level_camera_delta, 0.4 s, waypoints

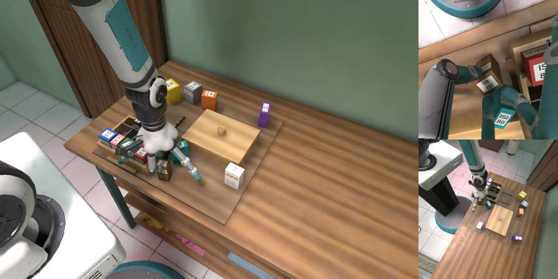R -136 599 455, 0 100 0, 24 0 97, 38, tips 0 -26 147, 109 -35 132, 16 22 146, -16 22 147, -113 -37 129. Base. Camera 685, 0 75 67, 100 1 0

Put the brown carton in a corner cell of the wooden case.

R499509500500500500479t500504499i503499497m497497499r503496499l500500501
